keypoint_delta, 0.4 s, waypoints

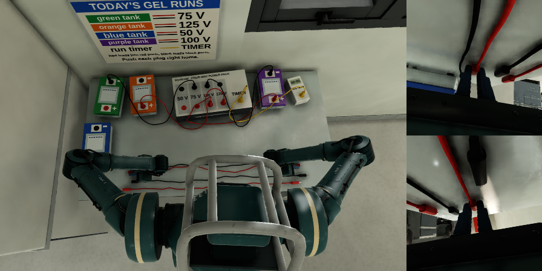R 421 1174 237, 70 71 3, -5 1 100, 12. L -312 1176 205, -71 70 -2, 3 0 -100, 12. Base. Camera 1193, 0 95 30, 100 0 0

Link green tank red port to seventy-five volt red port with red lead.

R442356518432547521441541496 L479388508560544527548535500 B500500500
